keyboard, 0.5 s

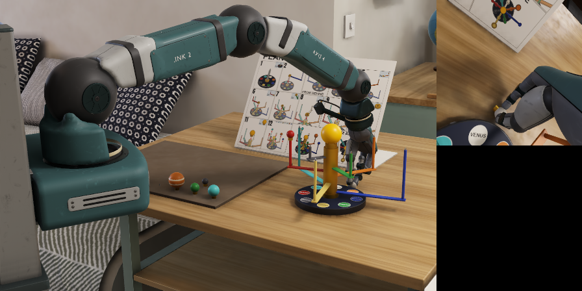R 308 529 1460, -26 93 -27, 69 37 62, 4, tips 15 32 125, 16 56 125, 6 44 65. Base. Camera 1372, -1 29 96, 100 3 0

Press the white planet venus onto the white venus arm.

> d6 r3 w22 i1 q1 l2 x4
